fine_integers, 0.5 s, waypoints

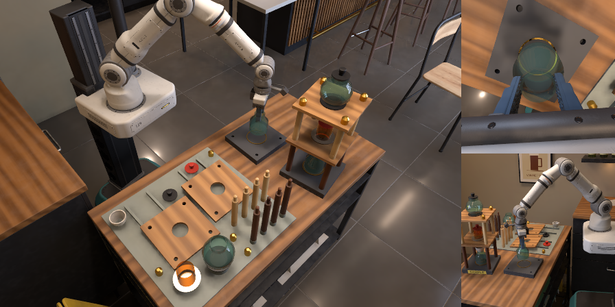R 550 289 165, 0 0 -100, 35 -94 0, 43. Camera 1094 -644 1082, -40 55 -73, 79 61 2
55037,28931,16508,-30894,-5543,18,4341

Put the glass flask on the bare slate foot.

54608,29058,12452,-30919,-5408,20,3380
